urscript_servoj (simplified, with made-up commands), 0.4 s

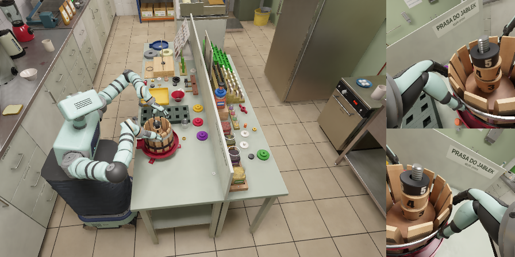R joints 119 56 -78 125 99 -97 149, 484 -16 200, 8 33 -94, 98 -22 1, 76, tips 7 -4 104, 15 85 105, 4 84 105. L joints 90 81 -52 125 101 -78 95, 511 148 199, -2 -34 -94, -100 9 -1, 76, tips 8 5 104, 15 -85 105, 3 -82 105. Torso joints 146. Base. Camera 673 -872 1221, 3 67 -74, 100 -5 0
right: servoj([2.0842, 0.9730, -1.3545, 2.1893, 1.7205, -1.6938, 2.6057])
right: rq_move(15)
right: set_thumb([0.007, -0.004, 0.104])
right: set_index([0.015, 0.085, 0.105])
right: set_middle([0.004, 0.084, 0.105])
left: servoj([1.5644, 1.4132, -0.9129, 2.1899, 1.7587, -1.3545, 1.6610])
left: rq_move(16)
left: set_thumb([0.008, 0.005, 0.104])
left: set_index([0.015, -0.085, 0.105])
left: set_middle([0.003, -0.082, 0.105])
set_torso([0.146])
set_base([0.000, 0.000, 0.0000])

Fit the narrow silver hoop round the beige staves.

right: servoj([2.0723, 1.0114, -1.3493, 2.2187, 1.7141, -1.6854, 2.5930])
right: rq_move(17)
right: set_thumb([0.012, -0.005, 0.104])
right: set_index([0.018, 0.084, 0.105])
left: servoj([1.5419, 1.4436, -0.8996, 2.1833, 1.7708, -1.3262, 1.6138])
left: rq_move(17)
left: set_thumb([0.013, 0.005, 0.104])
left: set_index([0.018, -0.084, 0.105])
left: set_middle([0.003, -0.084, 0.105])
